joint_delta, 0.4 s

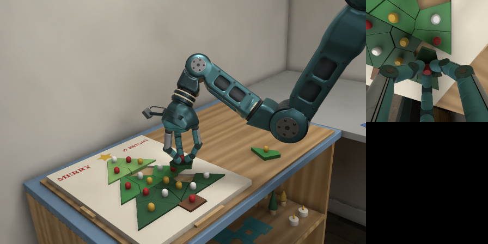R joints -26 18 107 35 -102 128, 423 234 91, 4 -1 -100, 4 -100 1, 10, tips 0 -13 152, 12 7 152, -12 7 151. Torso joints 682. Base. Camera -279 785 566, 72 -58 -39, -64 -76 -6

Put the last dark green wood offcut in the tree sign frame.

R499481481479557549490t500508496i489493494m509495495 B500500500
